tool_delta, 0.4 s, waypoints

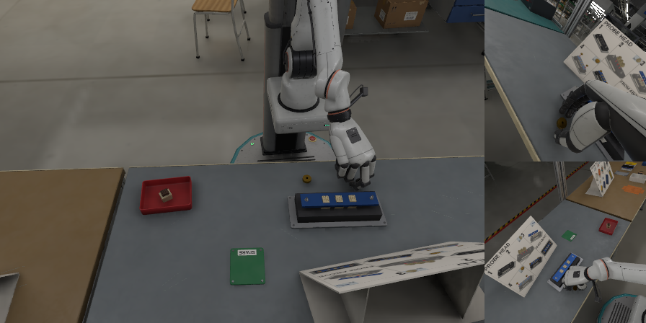R 304 815 655, 0 100 1, 44 1 -90, 39, tips 22 36 177, 34 97 178, 9 97 178, -14 57 94, -31 56 84. Base. Camera 840, -3 75 66, 100 4 0

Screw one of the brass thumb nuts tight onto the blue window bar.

R500500502500500500493t499505500i500495500m500496500r500500500l500500500 B500500500
